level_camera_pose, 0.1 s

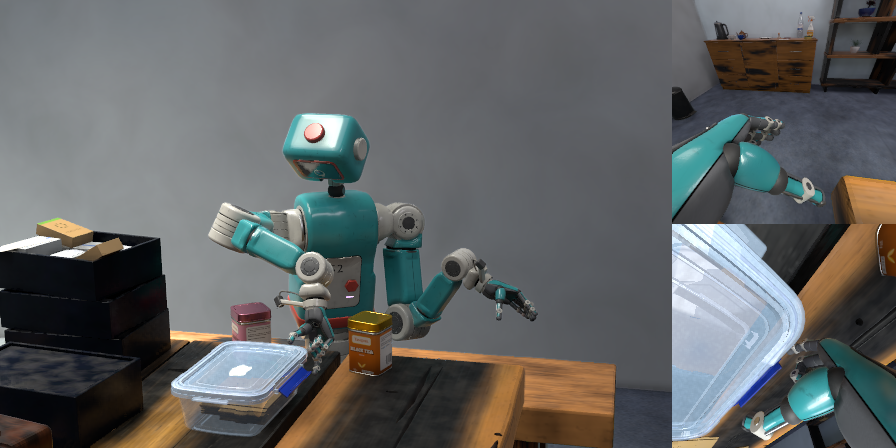R -71 614 1697, -39 44 -81, 51 83 21, 48, tips 11 -8 80, 10 70 80, 4 29 49, -7 27 43, -14 25 39. L 352 629 1960, 19 63 -75, -97 -1 -25, 63, tips 10 8 81, 14 -69 82, 3 -70 83, -8 -70 80, -19 -69 68. Camera 706, 0 22 98, 100 2 0
R482654674461544419551583521048t500500500i500500500m500500500r500500500l500500500 L588657740519563425403499475063t500500500i500500500m500500500r500500500l500500500

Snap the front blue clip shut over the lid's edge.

R482653674461544419552583521048t501500500l500500499
